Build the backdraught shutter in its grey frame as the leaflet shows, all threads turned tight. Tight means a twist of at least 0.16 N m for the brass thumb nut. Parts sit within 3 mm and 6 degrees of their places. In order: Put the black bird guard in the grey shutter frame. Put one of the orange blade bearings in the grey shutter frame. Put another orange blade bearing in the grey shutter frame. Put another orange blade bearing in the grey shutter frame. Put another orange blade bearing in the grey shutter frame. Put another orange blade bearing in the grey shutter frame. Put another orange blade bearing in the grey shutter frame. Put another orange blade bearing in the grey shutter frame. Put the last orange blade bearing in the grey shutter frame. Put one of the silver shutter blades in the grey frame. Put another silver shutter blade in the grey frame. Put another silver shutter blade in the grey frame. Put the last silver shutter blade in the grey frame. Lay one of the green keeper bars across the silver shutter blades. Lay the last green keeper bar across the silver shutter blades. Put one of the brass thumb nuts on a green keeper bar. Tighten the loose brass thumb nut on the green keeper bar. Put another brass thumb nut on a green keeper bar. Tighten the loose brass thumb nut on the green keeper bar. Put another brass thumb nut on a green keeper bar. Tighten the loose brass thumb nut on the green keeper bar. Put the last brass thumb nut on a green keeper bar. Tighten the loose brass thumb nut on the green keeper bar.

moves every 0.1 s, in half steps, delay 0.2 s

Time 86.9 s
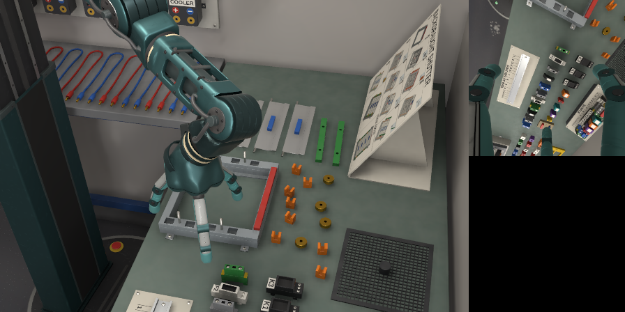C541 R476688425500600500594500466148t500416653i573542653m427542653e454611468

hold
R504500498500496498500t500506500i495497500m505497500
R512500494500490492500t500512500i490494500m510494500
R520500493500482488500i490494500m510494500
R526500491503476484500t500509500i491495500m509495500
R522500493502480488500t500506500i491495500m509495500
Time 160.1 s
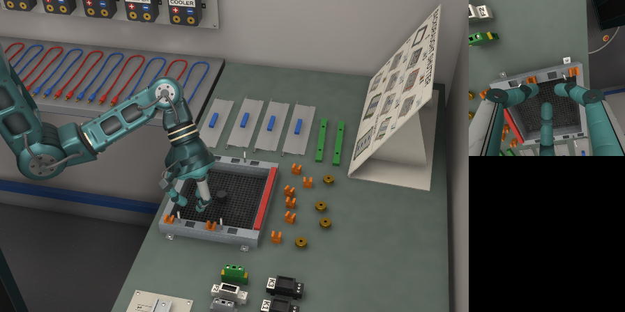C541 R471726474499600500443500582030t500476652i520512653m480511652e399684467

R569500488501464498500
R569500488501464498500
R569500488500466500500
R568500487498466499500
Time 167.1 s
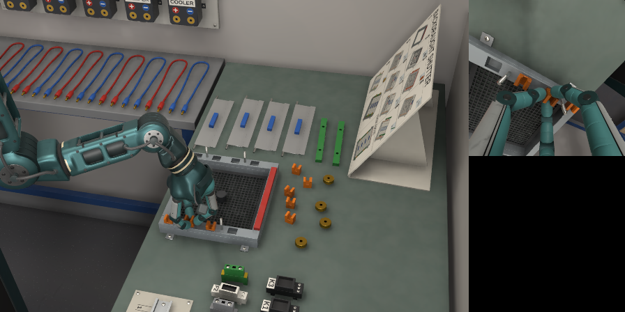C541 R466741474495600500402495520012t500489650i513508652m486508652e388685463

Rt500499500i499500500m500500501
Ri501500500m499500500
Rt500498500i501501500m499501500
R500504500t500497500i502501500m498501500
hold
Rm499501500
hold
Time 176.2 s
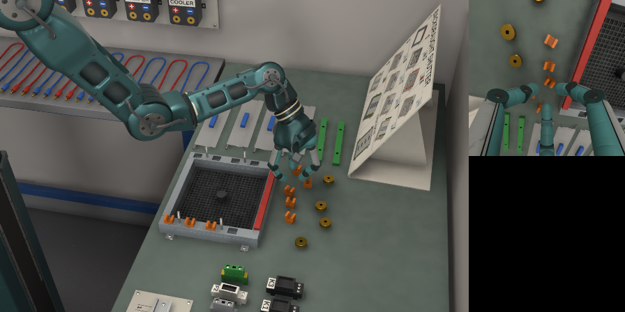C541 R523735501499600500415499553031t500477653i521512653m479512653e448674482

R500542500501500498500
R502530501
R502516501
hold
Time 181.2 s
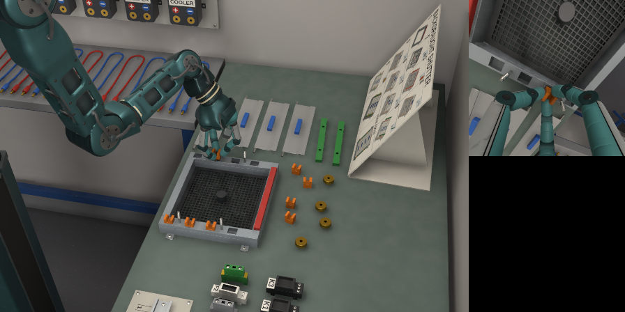C541 R480739528498600498403499522013t500488651i515508652m487508652e423683481

R500508500i491497496m509497496
R500506500i491497496m509497496
R500506500i491497496m509497496
Ri491497496m509497496
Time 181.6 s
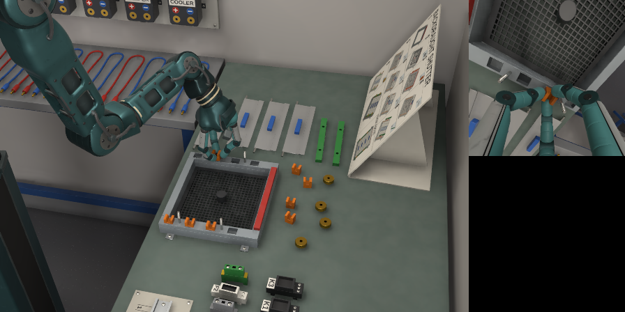C541 R480741528498600498403499522013t500488651i515509652m487508652e423683481

Rt500502499i491497496m509497496
Ri491497496m509497496
Ri493498497m507498497
Rt500501500i498499499m502499499
Rt500499500i501500500m499500500
Rt500498500m499501500
Rt500498500i501501500m498501500
Rt500497500i502501500m498501500
Rt500498500
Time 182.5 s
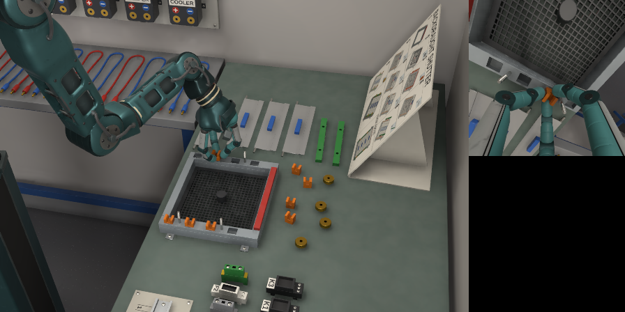C541 R480741528498600498403499522016t500487651i516509652m486508652e423683481

hold
R500496500t500498501i499500500
R500486500t500497501
R500478500t500497501m499501500
R498476499503502499500t500497501
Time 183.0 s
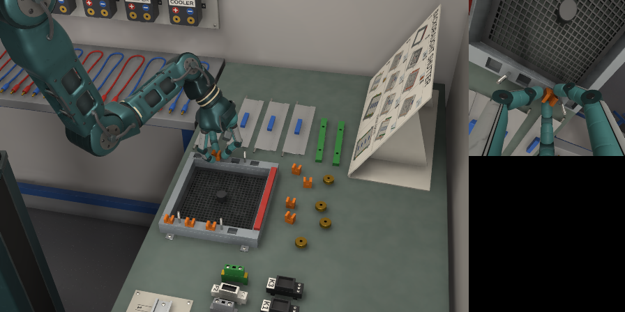C541 R480741528498600498403499522020t500484651i518510652m484509652e423683481

R496480500505504496500
R496490498i501500500
hold
hold
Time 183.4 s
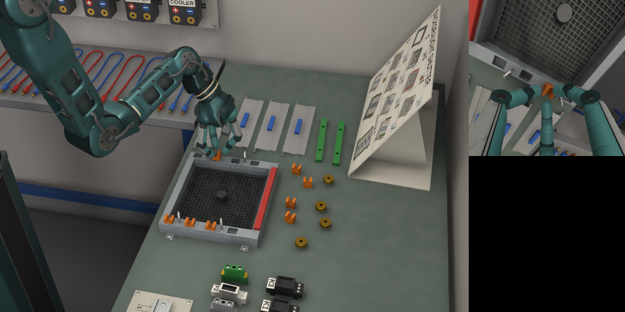C541 R479737528500600500403500524022t500481652i517510652m483510652e422683480

R500500500
Rt500502500i498499500m502499500
Rt500505500i496498500m504498500
hold
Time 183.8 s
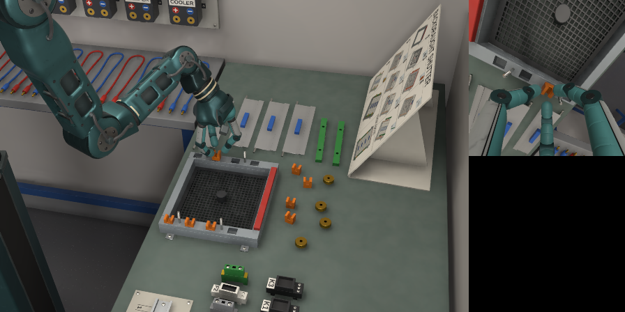C541 R479736528500600500403500524023t500480652i517510652m483510652e422683480

Rt500505500i496497500m504498500
Rt500505500i496497500m504498500
Rt500505500i496497500m504498500
Rt500505500i495497500m504498500
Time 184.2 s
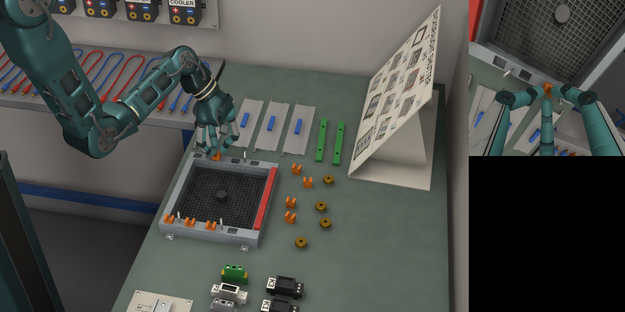C541 R479736528500600500403500524013t500486652i513508653m487508652e422683480

Rt500505500i495497500m504497500
Rt500505500i495497500m504497500
Rt500504500i495497500m505497500
R500502500m505497500
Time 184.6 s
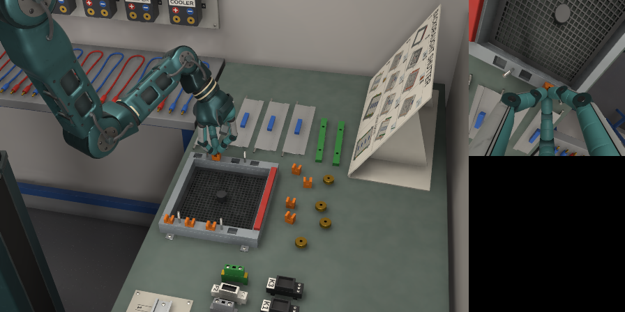C541 R479736528500600500403500524002t500492653i508505653m491505653e422683480

R500508500t500505498i493496497m506497497
R500516500t500506497i493496496m506496496
R498520499
R498524499t500509496i489494493m510494494
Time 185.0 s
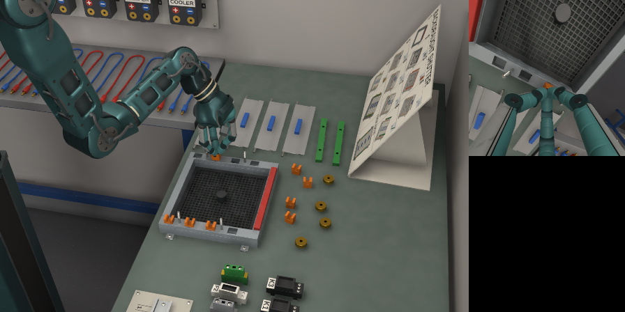C541 R479737528500600500403500524000t500493654i507504654m493504654e422683480

R498528499t500510496i488493493m511494494
R498530499
R496534498
R496536498
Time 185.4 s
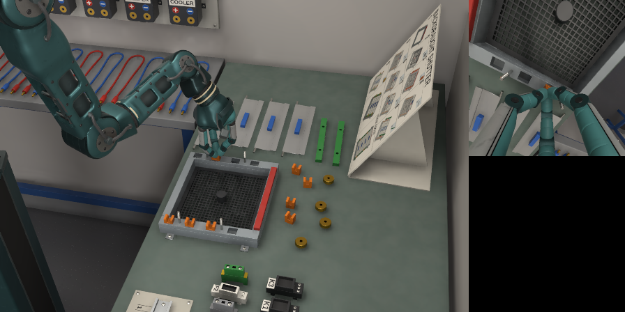C541 R479739528501600500403501524000t500494653i507504654m492504653e422683480

R499536502
R500536504
R495536504
R489536503
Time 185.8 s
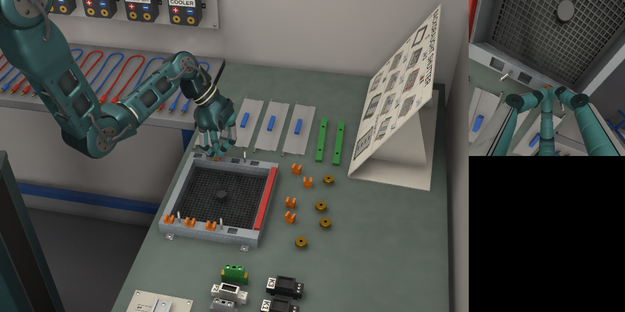C541 R479739528501600500403501524000t500494653i507504654m492504653e422683480

R488536498
R488536492
R496536491
R500532491
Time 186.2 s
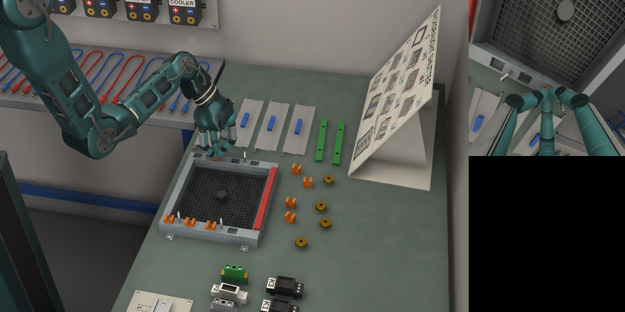C541 R479739528501600501403501524000t500494653i507504653m492504653e422683480

R499520497
R497502501
R496476500
R496454500
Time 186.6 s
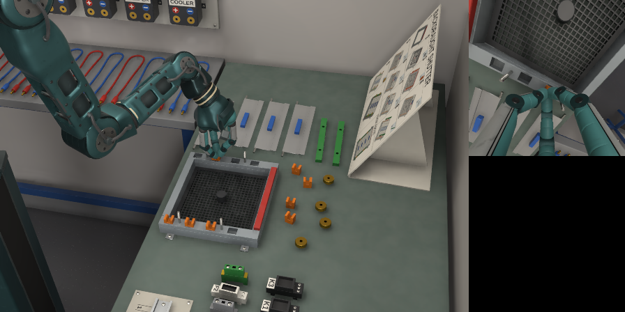C541 R479739528501600500403500524000t500494653i507504654m492504654e422683480

R496450500t500507496i491495495m508495495
R497460501
R500478500
Rt500508496i489494494m509495495
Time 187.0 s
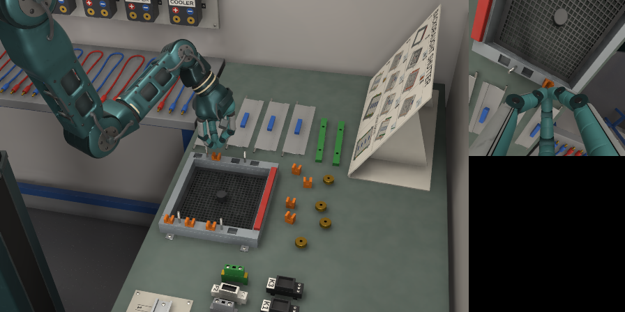C541 R479731528500600500403500524000t500494654i507504654m493504653e422683480

Rt500509496m510494495
hold
Rt500505497i493496496m505497497
Rt500504498i494497497
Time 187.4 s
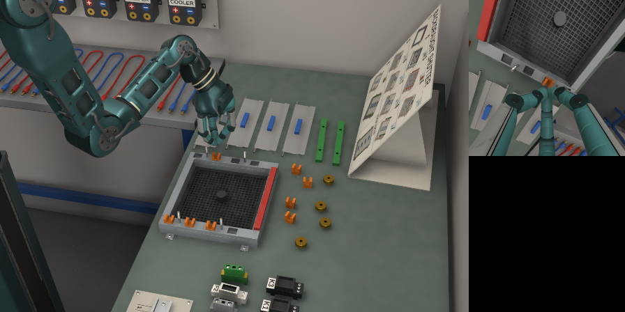C541 R479729528500600500403500524000t500494654i507504654m493504653e422683481

Ri495497497m504498497
Rt500505497i494496496m505497496
Rm506497497
hold
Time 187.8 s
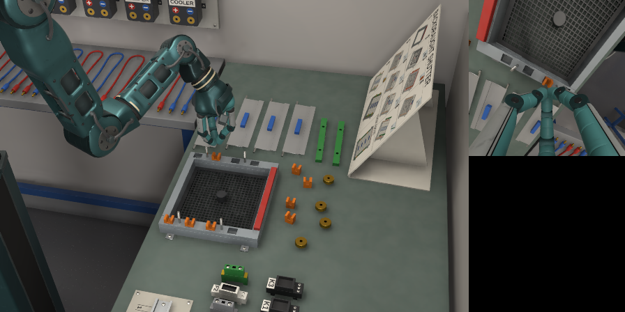C541 R479729528500600500403500524000t500493654i507504654m493504653e422683481

R501500498
R512490490500502500500t500500499i498499498m502499498
R524482479t500490499i507504499m493504499
R547484461500504500500t500483499i514508499m487508499
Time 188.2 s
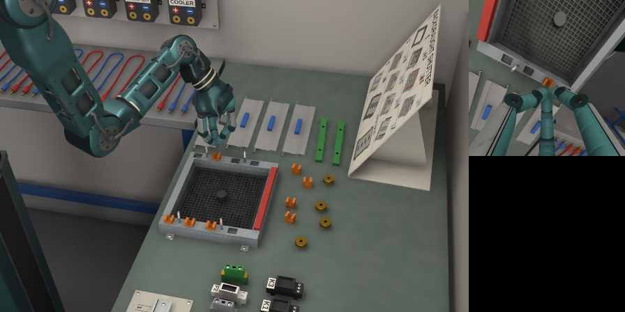C541 R479729527500600500403500524000t500493653i507504653m493504653e422683481

R569492446500508500500t500484500i514508500m487508500
R578498437500508500500t500490500
R580500433500506500500
R580500433500506500500
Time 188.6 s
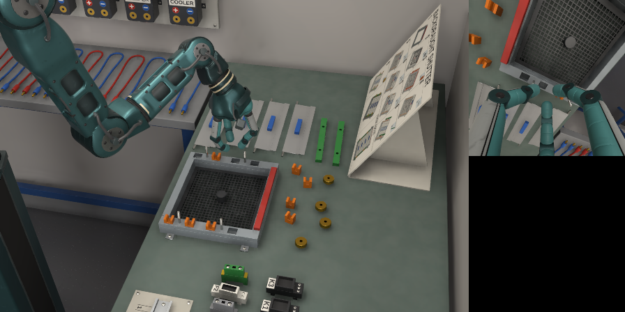C541 R491726518500600500404500528027t500477652i519511652m482511652e426683480

R580500433
R579500435501504498500t500501500i499500500
R579502435
R571518442
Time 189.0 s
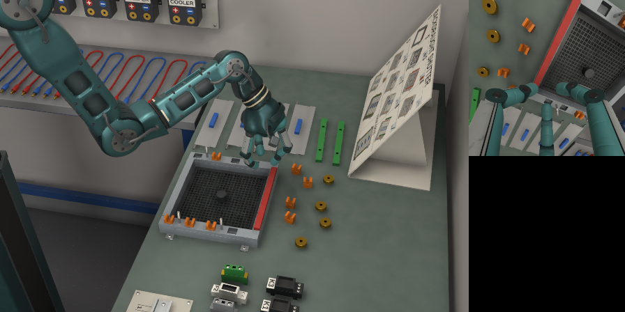C541 R508726504499600501405499532033t500475652i522512653m479512653e434681479

R558538453
R533546472
R512542490
R500526500
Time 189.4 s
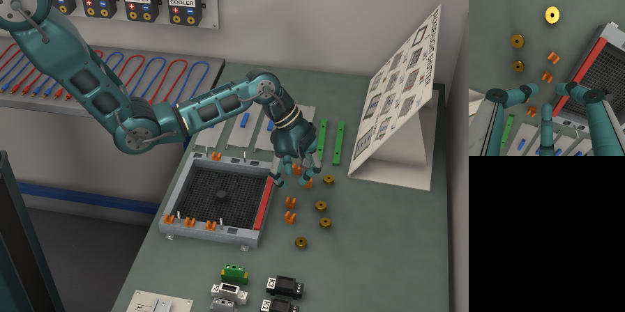C541 R523732492499600501406499533032t500476652i521512653m479512653e443678476

hold
hold
hold
R500514500498498499500
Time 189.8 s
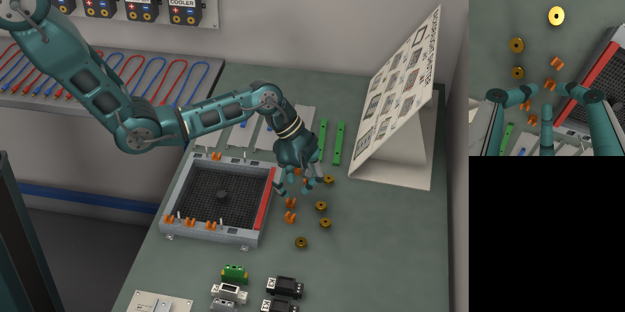C541 R523736492500600501406499533032t500476652i521512653m479512653e444677476

R500530500498496499500
R499540502500496500500
R500542500
R500536500
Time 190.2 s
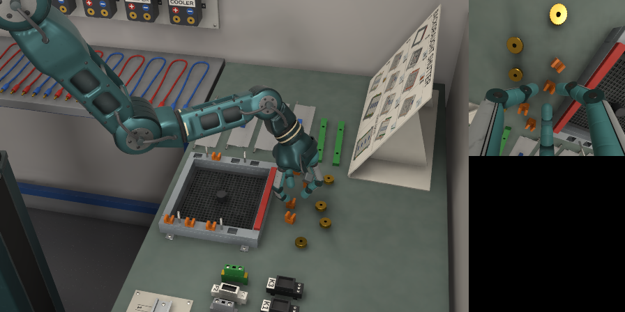C541 R523741492500600500405500531032t500476652i521512653m479512653e444678476

R500524500
R500512500
hold
hold
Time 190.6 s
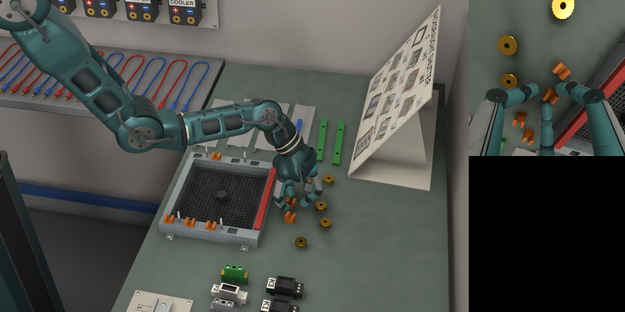C541 R523747492500600500405500531032t500476652i521512653m479512653e445677476

Rt500502500i497498500m503498500
Rt500508500i492495500m507496500
Rt500511500i490494500m511494500
Rt500503499i495497498m504498498
Rt500501500i498499499m501499499
Rt500503500m500500499
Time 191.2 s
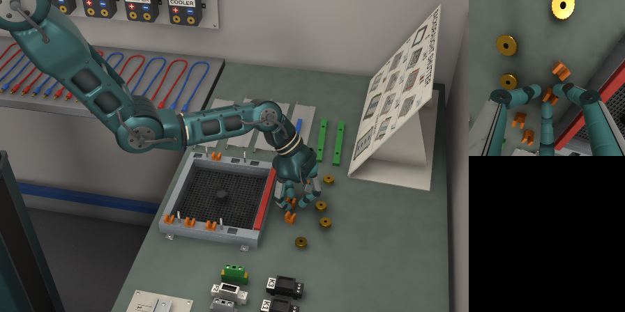C541 R523747492500600500405500531019t500483652i515509653m484509653e445677476

Rt500504499i494496498m506496498
Rt500507498i489494496m511494496
Rt500505497i489494495
Rt500503498
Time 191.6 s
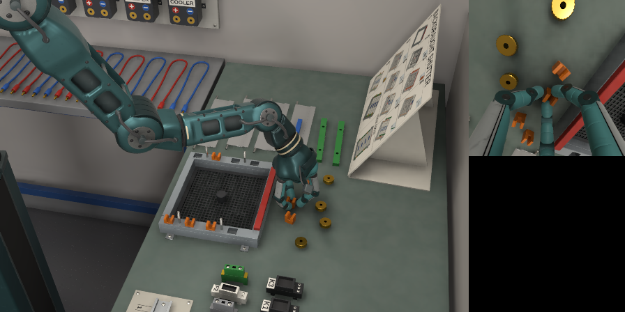C541 R523747492500600500405500531015t500486652i514508653m484509652e445677476

R500496500
R500478500
R500456500t500501500
R498428504
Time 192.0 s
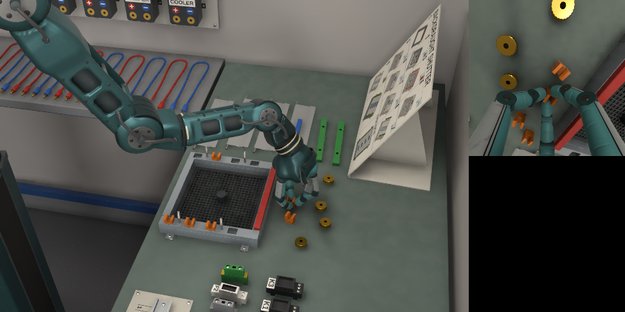C541 R523747492500600500405500531011t500489650i513507653m486508653e445677476

R493412510498498499500
R476428537m510495495
R457456566499496502500
R445480584501494503500
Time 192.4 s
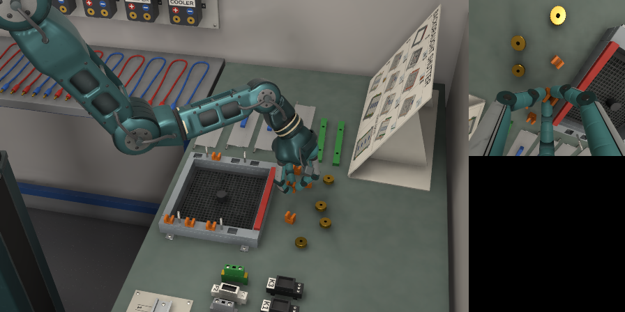C541 R523733493501600500405501530011t500489650i513507653m486508653e443678476

R442496590500494500500
R443508588500494500500
R447520581501494503500
R463536553i490495495
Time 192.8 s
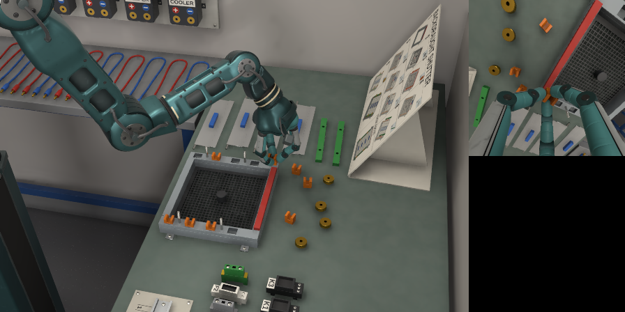C541 R512727509501600500404501526011t500489650i513507653m486508653e438679481

R482550527i490495495m510495495
R495548509i490495495
R499536502i490495495m510495495
R500520500i490495495m510495495
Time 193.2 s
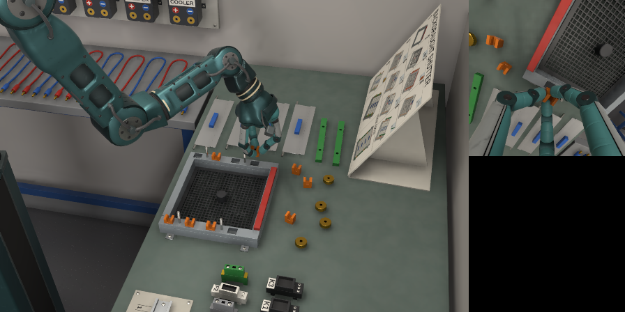C541 R503734522500600500403500524011t500489650i513507653m486508653e435679485

Ri490495495m510495495
Ri490495495m510495495
Ri490495495m510495495
Ri490495495m510495495
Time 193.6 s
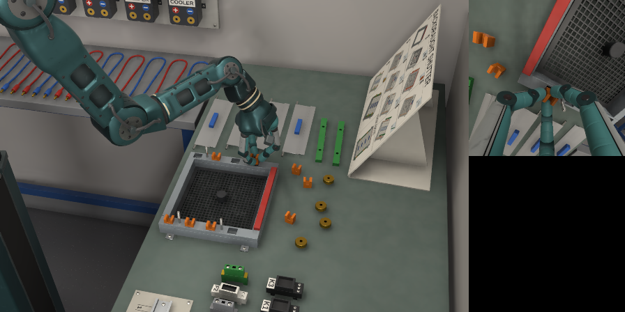C541 R503739522500600500403500524011t500489650i513507653m486508652e435679485

R503500499500500504500i490495495m510495495
R503502499500498509500i490495495m510495495
R503504499502498510500i490495495m510495495
R503506499501500507500i490495495m510495495
R500506500i490495495m510495495
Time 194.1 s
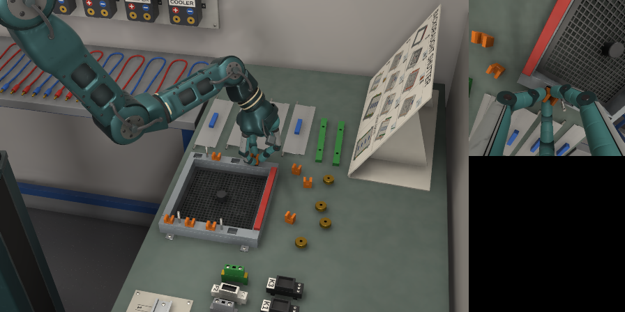C541 R503740522496600500403497523011t500489650i513507653m486508652e436679485

R500508500i490495495m511495495
Ri490495495m510495495
Rt500499500i490495495m510495495
Ri490495495m510495495
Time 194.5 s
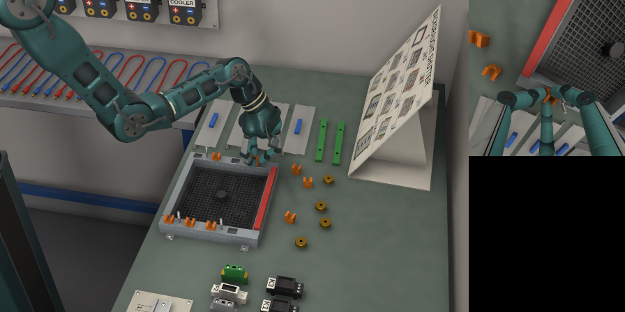C541 R503741522493600500403493523011t500490650i513507653m486508652e438678486

Ri490496495m510495495
Rt500502499m509495496
Rt500499500i494497497m506497497
Rt500495502i500500499m501500499
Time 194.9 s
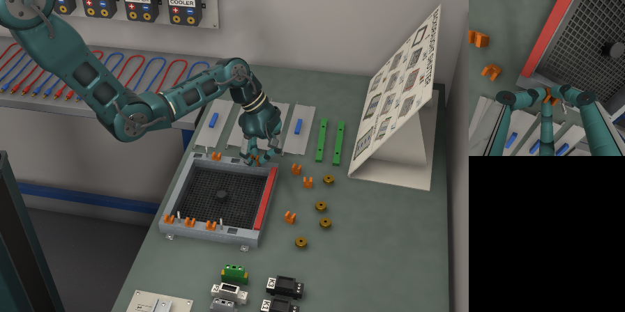C541 R503741522493600500403493523011t500489650i513507652m486508652e438678486

Rt500491502i504502500m497502500
Rt500492502i504502500m497502500
Ri504502500m497502500
R498498499
R497486501501500498500i501500500m499500500
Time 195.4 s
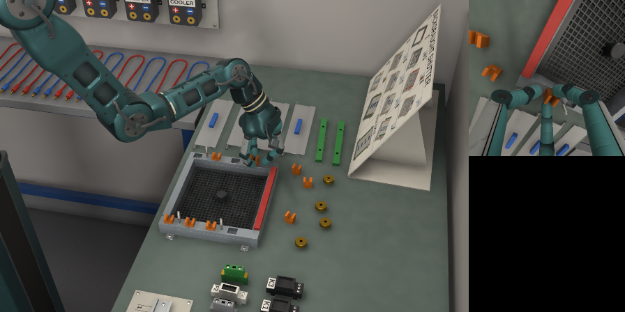C541 R504741522493600500403493523021t500481652i516509652m484509652e438678486

R496474500500500496500
R495476502500500491500
R492484503499500488500
R495492502
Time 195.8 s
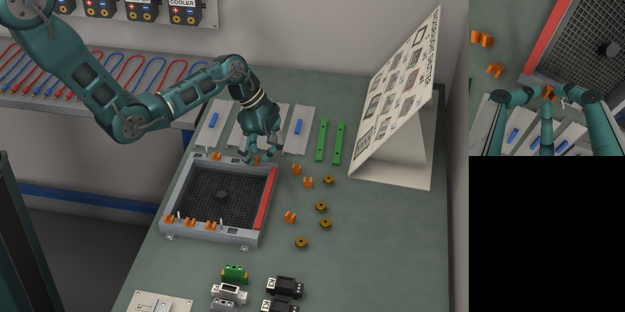C541 R503738522496600500403496523024t500480652i518510652m482510652e437679485

hold
hold
hold
hold
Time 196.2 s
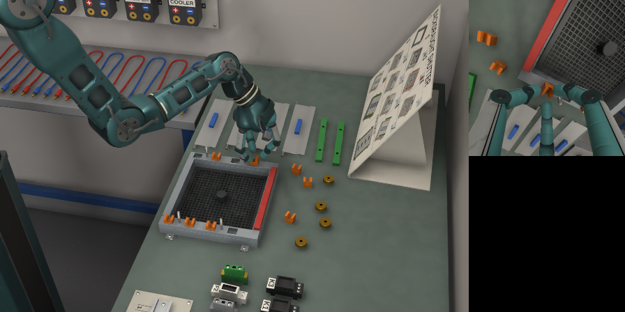C541 R502736522500600500403500523024t500480652i517510652m482510652e434680484

R500498500t500505500i496498500m504498500
hold
Rt500505500i496498500m504498500
Rt500505500i496497500m504498500
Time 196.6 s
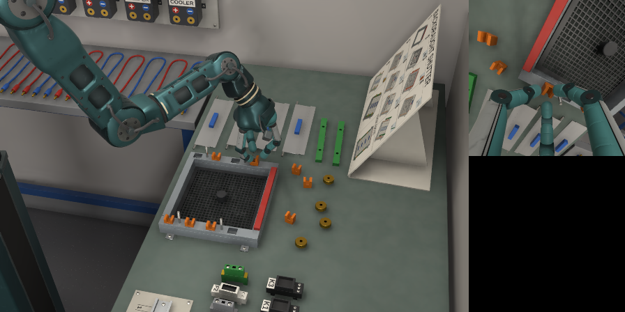C541 R502736522500600500403500523020t500482652i516509653m484509652e434680484

Rt500505500i496497500m504498500
Rt500505500i496497500m504498500
Rt500505500i495497500m504498500
Rt500505500i495497500m504498500
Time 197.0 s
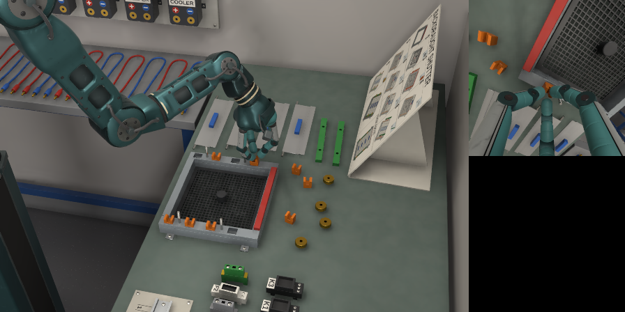C541 R502736522500600500403500523009t500488653i511507653m488507652e434680484

Rt500505500i495497500m504497500
Ri495497500m505497500
R500506500500502500500
R500514500t500506497i493496496m506497497
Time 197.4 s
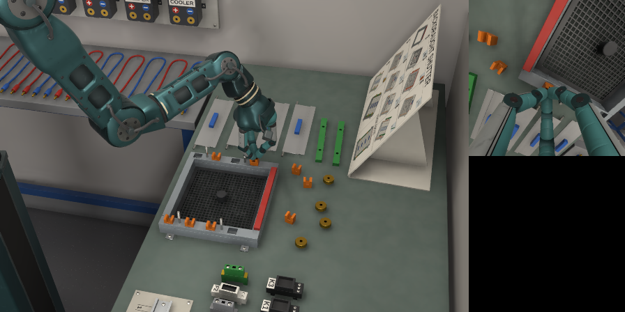C541 R502736522500600500403500523001t500493653i508504654m492505653e434680484

R500518500t500506497i493496496
R498522499t500510496i489494493m510494494
R498526499t500510496i488493493m511494494
R498530499
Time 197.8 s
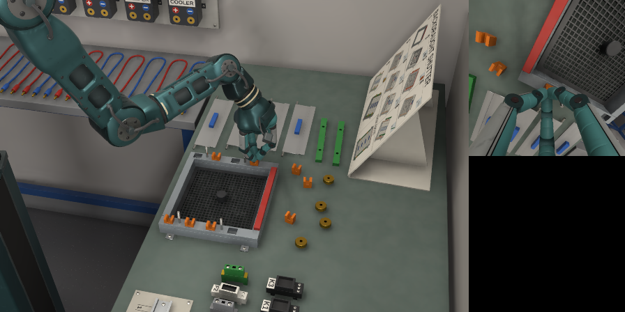C541 R503738522501600500403500524000t500493653i507504654m492505653e434679485

R496534498t500509495
R496536498
R498536499
R501534503
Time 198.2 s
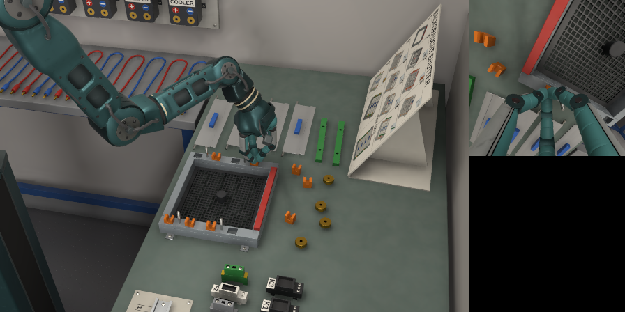C541 R503739522501600501403501524000t500494653i507504654m492505653e435679485

R500534504
R493534505
R489534503
R488534496
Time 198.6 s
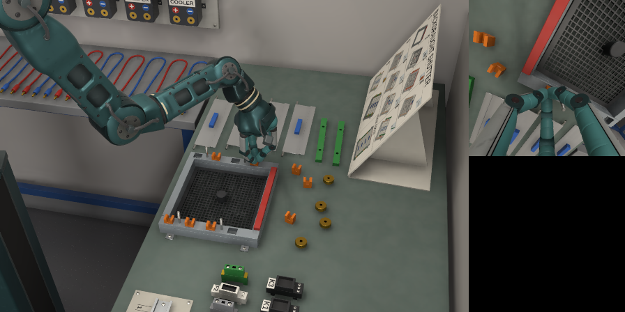C541 R503739522501600500403501524000t500494653i507504654m492504653e435679485

R490534493
R497534492
R499526493
R496510498
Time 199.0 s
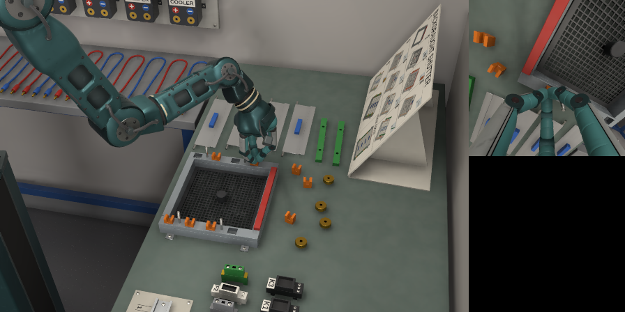C541 R503739522501600501403501524000t500494653i507504654m492505653e434679485

R497488501
R496462503
R497448501
R494454499
